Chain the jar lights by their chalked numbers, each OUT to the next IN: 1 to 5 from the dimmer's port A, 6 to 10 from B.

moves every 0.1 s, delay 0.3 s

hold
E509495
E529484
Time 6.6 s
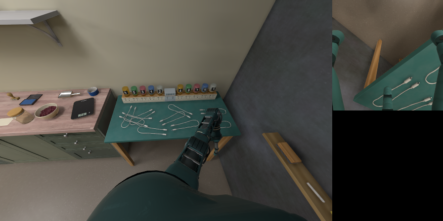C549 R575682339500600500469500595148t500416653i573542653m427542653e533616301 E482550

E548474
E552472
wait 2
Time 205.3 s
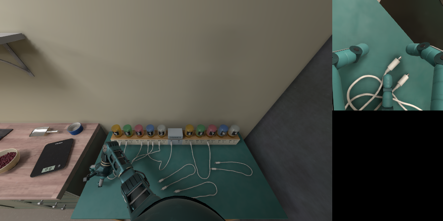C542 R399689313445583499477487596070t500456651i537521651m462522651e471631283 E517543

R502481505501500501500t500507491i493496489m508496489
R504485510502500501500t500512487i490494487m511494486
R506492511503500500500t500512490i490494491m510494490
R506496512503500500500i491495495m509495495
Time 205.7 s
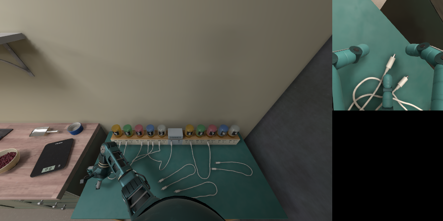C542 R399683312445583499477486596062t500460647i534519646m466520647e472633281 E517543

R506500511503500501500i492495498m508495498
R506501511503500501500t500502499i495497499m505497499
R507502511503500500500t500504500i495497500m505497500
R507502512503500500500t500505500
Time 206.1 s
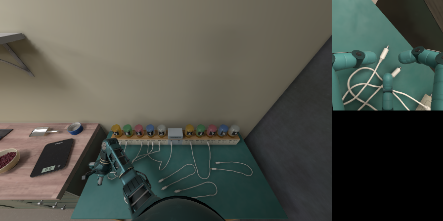C542 R402681317444583502477482596034t500472637i521512636m479512637e473632282 E517543

R506503512503500501500t500506500
R506503511503500501500
R506504511503500500500t500501499i497498498m503498498
R506504511503500500500t500504497i492496495m508495495
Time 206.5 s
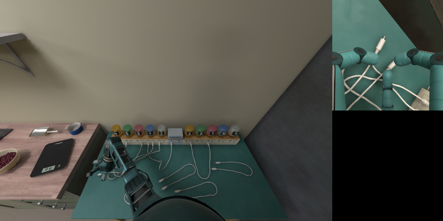C542 R404682322443582505477478595025t500477637i517510637m482510637e474632284 E517543

R506504512503500500500t500500499i499499499m501499499
R507505512503500500500t500501501i503502502m498501502
R507505511503500501500
R506504510503500501500
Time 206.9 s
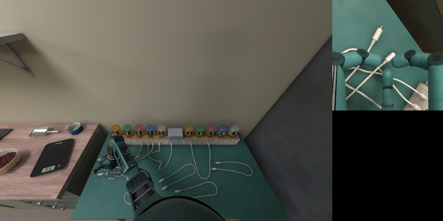C542 R407684327443582509477474594015t500481635i512507634m487507634e475632285 E517543

R504503506m499501500
hold
R500500500
hold
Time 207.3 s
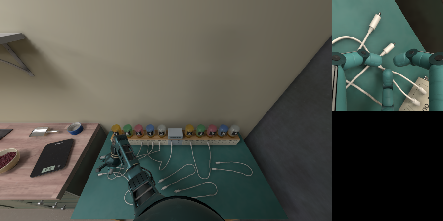C542 R409685331442581512478470593022t500481636i517510636m484509637e476632286 E517543

R499501500500501500500t500503500i498499500m502499500
R493506500500502500500t500502499i497498499m503498499
R486511500500503500500t500507496i490494494m509495494
R484514501500504500500t500501499i498499499m502499499
R487514501500504500500t500505497i494496496m506496496
R493513500t500498502i504502503m497502503
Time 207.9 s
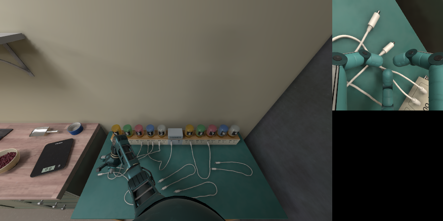C542 R407687331443581513479470593017t500483636i515509636m486508636e474631287 E517543

R498510500
R500509500t500497503
R500509500m497502502
hold
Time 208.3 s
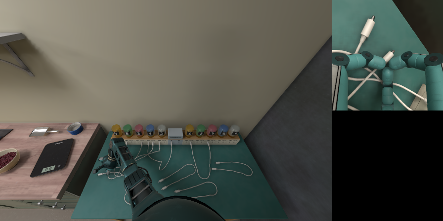C542 R403693331443581515483471594010t500486635i511507634m489506634e472629288 E517543

R501506499m496502502
Rt500505500i496498500m502499502
hold
R501505499t500505500i496498500m503499501
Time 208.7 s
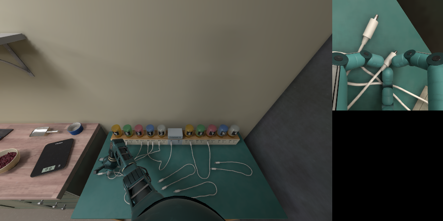C542 R402694332443581516483470594014t500484636i514508636m488507635e471628289 E517543

R501505499499500500500t500499500i496498500m499500500
Rt500501499i499500500m501500500
Rt500504497i496498497m504497497
R501502498t500505497i496497496m505497497
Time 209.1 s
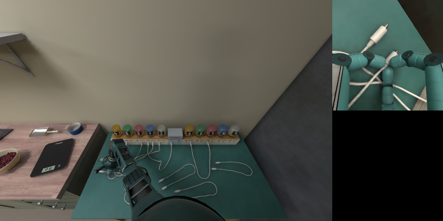C542 R402694332443581516483470594008t500488637i511506636m490506636e471628288 E517543

R501497498t500505497i495497496m506497496
R500491498
R500485499t500505497i496498498m507496495
R500480499t500505497m508495495
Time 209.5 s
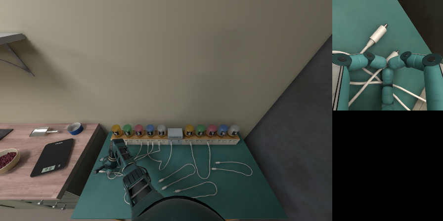C542 R402694332444581516483470594005t500489636i508505634m490506636e471629288 E517543

R501476500t500506496i496498498m508495494
R500480500t500507496m509495494
R500490501i495497497m510494493
R500498500t500508495i494497496m511494492
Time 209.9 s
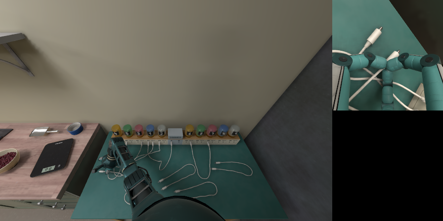C542 R403688331443581515483471594002t500490636i506503633m490505636e473630287 E517543

hold
Rt500510493i493496494m512493490
hold
Ri491495494m514492489
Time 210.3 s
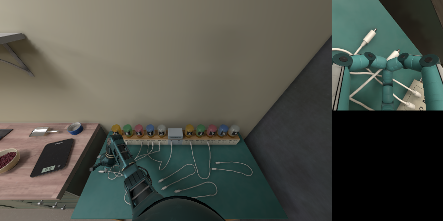C542 R403684331443581515483471594001t500490636i505503633m491505637e473630287 E517543

Rt500511492i491495493m514492488
Ri490494493m515491488
Rt500512491i489494491m516491486
R503499501500502500500t500513491
R509498504500504501500t500513490i488493490m517490485
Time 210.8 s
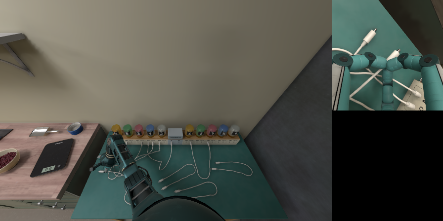C542 R403684331443581515483471594001t500490637i505503633m491505637e473630287 E517543

R519496508499507501500t500514489m518490484
R528494511499511502500i487492489m518490483
R536493514499514503500t500515488i486492488m519489482
R543494515499516503500i486492487
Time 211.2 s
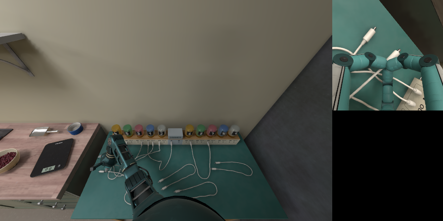C542 R405683332443581517487471595001t500490637i505503633m491505637e476632286 E517543

R547494515499518503500t500516488i485491487m520489481
R549495514499519503500t500516487i485491486m520488480
R549495513499519503500t500517486i484491485m521488479
R549496512499518503500i483490484m522487478
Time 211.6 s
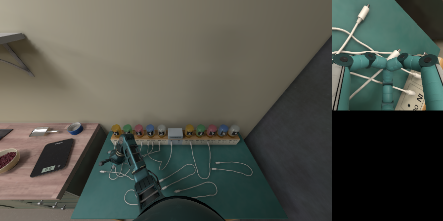C542 R421680338445579527508472596001t500490637i505503633m491505637e487638281 E517543

R550497511499518502500t500518486
R550498510499518502500t500518485i482490483m523487477
R550498509500518502500t500519484i482490482m523487476
R550498509500519503500t500520483i481489481m524486474
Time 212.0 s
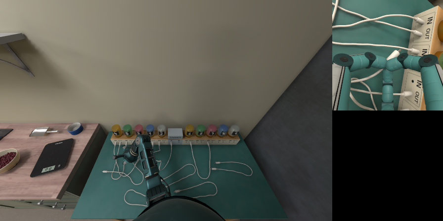C542 R442678344451577540534475591000t500490637i505503634m491505637e497643274 E517543

R549499509500519503500
R548500508499519502500i481489480m525486473
R547502508499518502500t500521482i480488479
R546505508500518503500i480488478m526485471
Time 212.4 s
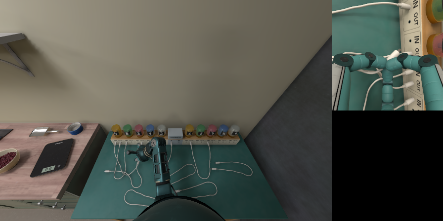C542 R463677348460576552558477578000t500490637i505503634m491505638e503645268 E517543

R543508509500518503500t500522481i479488478
R540511510500519503500t500522480i479488477m527485470
R533513510500517502500i478487476m527484469
R525514510500515502500t500523480
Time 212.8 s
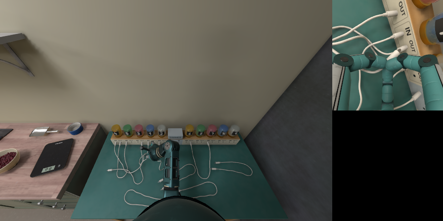C542 R483679352471575560577481561000t500490637i505503634m491505638e507646263 E517543

R516512509500511502500
R509510507500508502500t500523479
R505506505500505501500i478487475
Rm528484468
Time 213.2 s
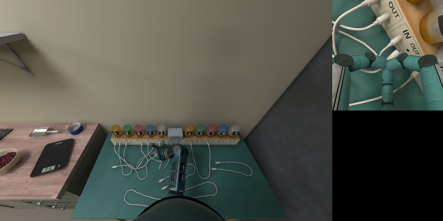C542 R496684356483574565590485541000t500490638i504503634m491505638e509647262 E517543

hold
hold
hold
hold
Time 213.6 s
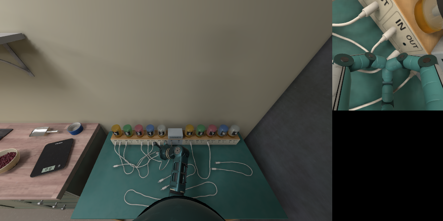C542 R498686358486574566592486536000t500490638i504503634m491505638e509647262 E517543

hold
hold
hold
hold
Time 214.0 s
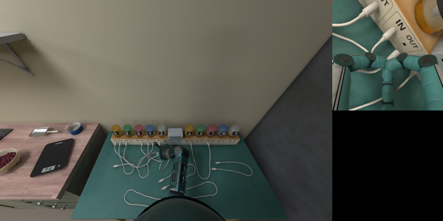C542 R498686358486574566592486536000t500490638i504503634m491505638e509647262 E517543

hold
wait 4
R500500505498500500500
R500500510496499500500
R500499511
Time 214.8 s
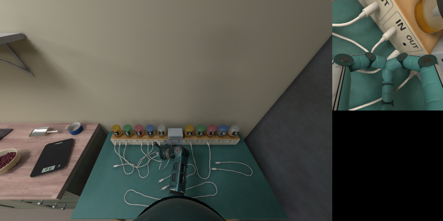C542 R498686358486574566592486536000t500490638i504503634m491505638e509647262 E517543

R501500509
R501500507499500500500
R500499507
R500498509
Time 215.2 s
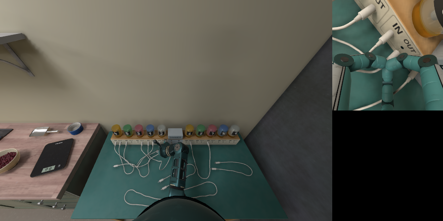C542 R498686361485576563592487537000t500490638i504503634m491505638e510645267 E517543

R500499512
R500499513
R500498512
R500498512
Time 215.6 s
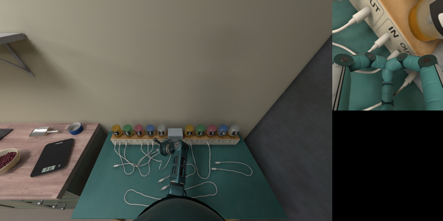C542 R498686364485577562592488538000t500490638i504503634m491505638e510644271 E517543

R500498511
R500498507
R500498503
R500499502
